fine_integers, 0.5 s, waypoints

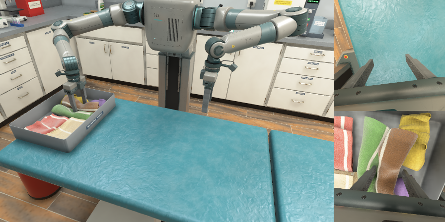R 511 -383 36, 0 0 -100, -100 -1 0, 80. L 489 325 198, 3 0 -100, 100 0 3, 100. Base. Camera 1352 409 724, -79 -25 -56, -32 95 3
51092,-38310,3578,-22287,22141,-48,7964,48904,32480,19760,21984,22090,357,10010,0,0,0

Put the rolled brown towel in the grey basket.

51156,-38499,4378,-22302,22151,-26,7967,48933,32445,19718,21941,22055,384,10010,0,-15,-1
